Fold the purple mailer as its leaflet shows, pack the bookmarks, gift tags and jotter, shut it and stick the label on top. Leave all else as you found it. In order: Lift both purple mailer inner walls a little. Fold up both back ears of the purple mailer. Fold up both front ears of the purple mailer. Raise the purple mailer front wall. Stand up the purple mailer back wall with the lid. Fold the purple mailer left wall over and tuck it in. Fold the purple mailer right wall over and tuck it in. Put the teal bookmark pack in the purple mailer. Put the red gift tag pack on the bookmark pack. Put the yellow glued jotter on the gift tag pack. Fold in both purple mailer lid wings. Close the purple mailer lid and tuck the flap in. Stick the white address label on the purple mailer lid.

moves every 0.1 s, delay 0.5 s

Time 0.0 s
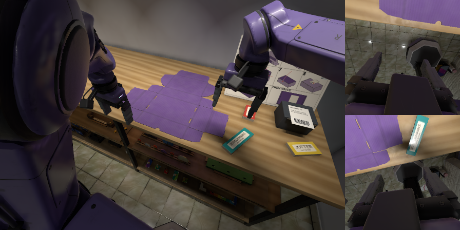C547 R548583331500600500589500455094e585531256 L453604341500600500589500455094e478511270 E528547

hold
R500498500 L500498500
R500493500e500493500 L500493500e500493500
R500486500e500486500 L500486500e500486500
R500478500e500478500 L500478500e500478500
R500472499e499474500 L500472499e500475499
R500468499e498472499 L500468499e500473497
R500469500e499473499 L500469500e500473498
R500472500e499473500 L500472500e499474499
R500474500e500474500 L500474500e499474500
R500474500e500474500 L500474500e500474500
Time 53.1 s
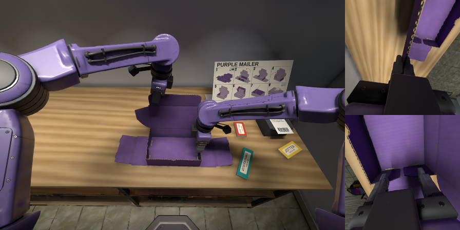C550 R531652334495600502499498600070e598555299 L485607357479597512499512401006e433544300 E500550

L499538527544501500500e528523517
L499540525543500499500e536537522
L499539522541501499500e537548522
L500533517534501499500
L500514507515501500500
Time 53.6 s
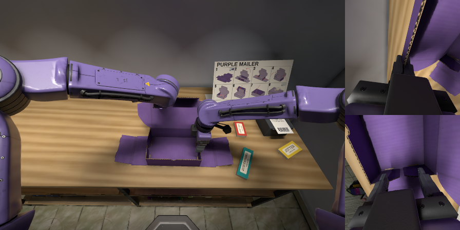C550 R531652334495600502499498600070e598555299 L485615369479568570500572430006e427542298 E500550

L499494496493501500500
L498476486477500501500
L498469478469500501500e468452479
L498469476470500501500
L499474477474500500523
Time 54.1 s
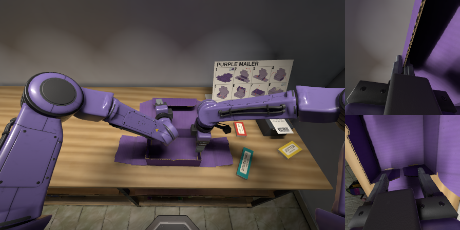C550 R531652334495600502499498600070e597555299 L485629377480517596500599483006e440557306 E500550

L499484485484500500500
L499493494492500500500
hold
L501499501
L503494493498500500500
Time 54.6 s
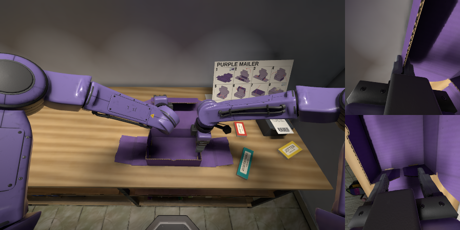C550 R531652334495600502499498600070e597555299 L485618369480547586499588452006e433545300 E500550

L505486482497500500500
L506479473496500500503e495482487
L504478467495499498505e490482484
L490489466489495489500e471489483
L474504466483490478500e447501481
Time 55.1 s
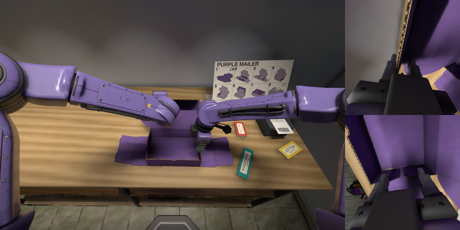C550 R531652333495600502499498600069e598555299 L485614365480556581499582443029e430540297 E500550

L456520467476484466500e419519476
L444530467471480458492e402539465
L439536467468477455500e398555452
L438538470468474456493e410564443
L439543477471466466500e439554452
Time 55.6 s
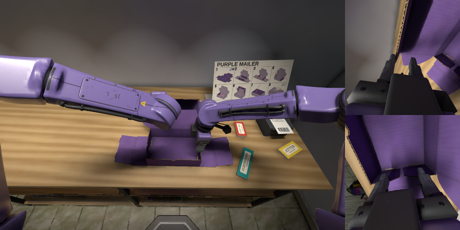C550 R531652333495600502499498600070e597555299 L485607352482564575506577436034e425534291 E500550

L440549486473459479493e465538468
L440556494473453493500e488519491
L441559498472451501495e501508507
L444560500474453505500e508502516
L452560500477459506493e512506523
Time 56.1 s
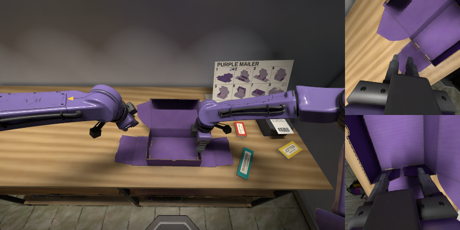C550 R531652333495600502499498600070e598555299 L462619337512590541562525426020e388549275 E500550

L469558501485472505500
L486556501492485503500
L498552501497494501500
L503545501
L503530502
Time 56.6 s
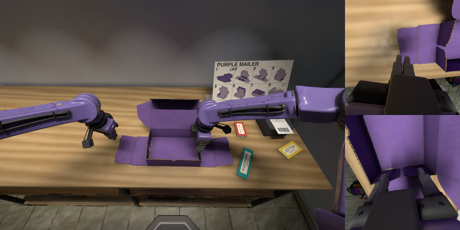C550 R531652333495600502499498600070e598555299 L437643333504599511598498479000e380559269 E500550

L502516502
hold
hold
hold
hold
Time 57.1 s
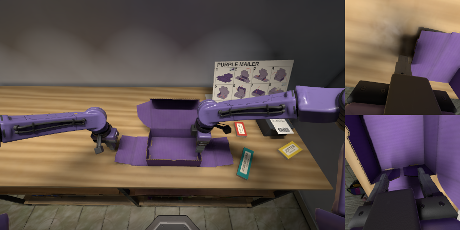C550 R531652333495600502499498600070e598555299 L432665333500600500600500499000e386564279 E500550

hold
L501501503
L501502504
hold
hold
L501501503
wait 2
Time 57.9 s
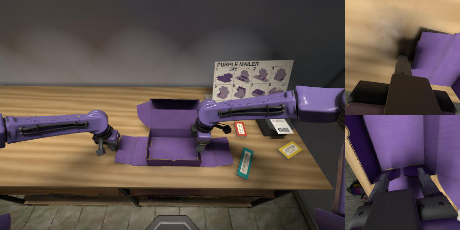C550 R531652333495600502499498600070e598555299 L432667333500600501600500499000e386565281 E500550

L505500501
L510499500499499497500e499502499
L515492501499499489500e490506489
L518486501499499480500
L519480501499500472500
L522477501499500468500
L526472501499500469500
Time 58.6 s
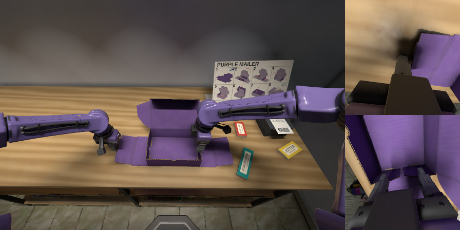C550 R531652333495600502499498600070e598555299 L432667334500600501600500499000e387565281 E500550

L531467502500500474500
L534464502
L538465502500500496500
L542469501500500504500e513483518
L545474501500500509510e520479526
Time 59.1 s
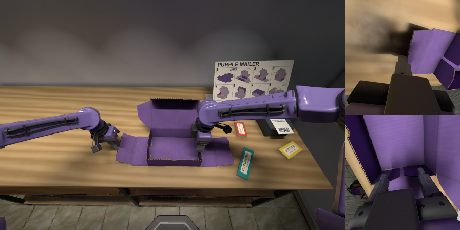C550 R532652333495600502499498600070e598555299 L439660333528596500596472500000e381569273 E500550

L548483501500500511508
L549491501500500513512
L547503501500500513500
L543513501500501512534
L532524501499501510500
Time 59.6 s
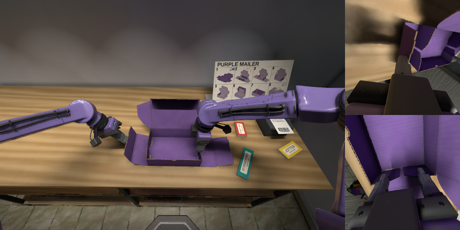C550 R531652333495600502499498600070e598555299 L453646333547588500588453499000e380567271 E500550

R502511502498500500506 L522531502499500507511e531503525
L514534502500500505500e522510519
L510533502
L505532502
L501533502499500502495
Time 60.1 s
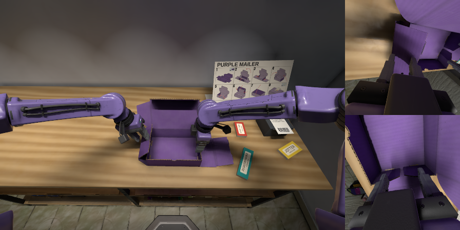C550 R531652333495600502499498600070e598555299 L473642333530595501595470499048e395557287 E500550

L495533502499500507500
L492531502500500513482
L489525503500500517500e530498514
L489518503500500518481e530497512
L490511503500500513500
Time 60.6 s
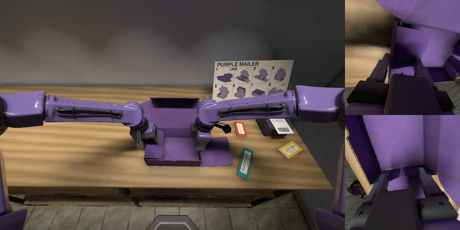C550 R531652334495600502499498600074e598555299 L480655333523597501597477499059e405559296 E500550

L493507503500500507490
L495506503500500503490
L496505503500500501492
L497505503500500500493
L497505503500500500493
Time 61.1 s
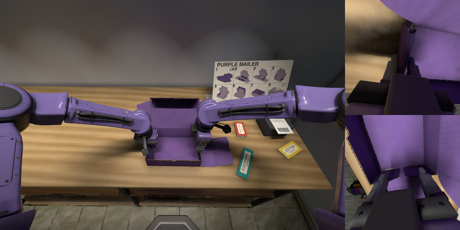C550 R531652334495600502499498600074e597555299 L476666333506600500600494500021e415560301 E500550

L497503503500500501493
L498501503
hold
hold
hold
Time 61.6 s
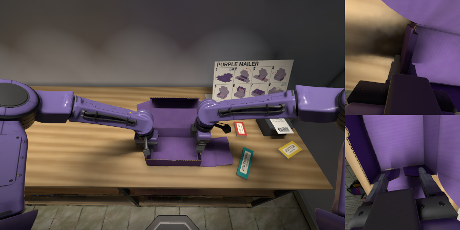C550 R531652334495600502499498600074e597555299 L475666333500600500600500500013e417559302 E500550

hold
hold
hold
L498502505510500500508
L497503506520500500500e502484496
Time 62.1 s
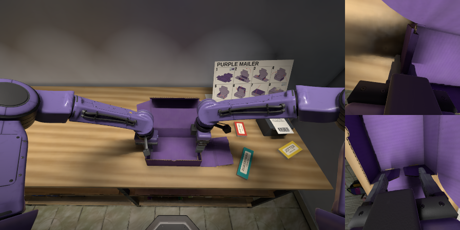C550 R531652334495600501499498600074e597555299 L475666333500600500600500500012e418559302 E500550

L497504507529500500508e506480496
L498505507531501499500e507489499
L498506507529501499500
L498506507525501499500
L498508506518500499500
